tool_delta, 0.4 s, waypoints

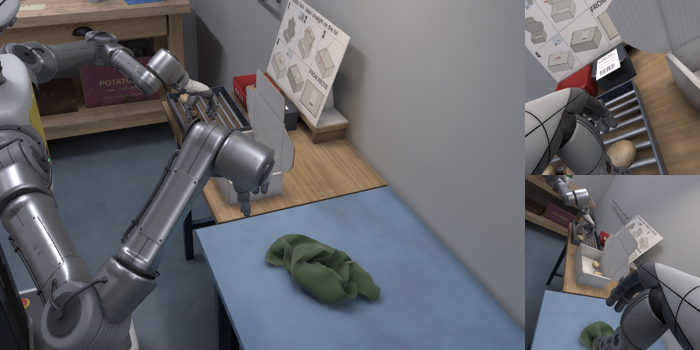R 0 652 782, 2 99 14, 15 -14 98, 43, tips 14 21 134, 25 81 136, 6 81 135, -11 81 131. L -160 855 1422, 0 100 -1, -80 0 -60, 58, tips 13 -14 134, 25 -88 136, 7 -89 135, -12 -90 132. Base. Camera 924, 3 60 80, 100 -4 0

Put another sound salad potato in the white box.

R500500500500500500501t500500500i500500500m500500500r500500500 L501500531500500500502t500502500i501499500m500500500r500500500 B500500500
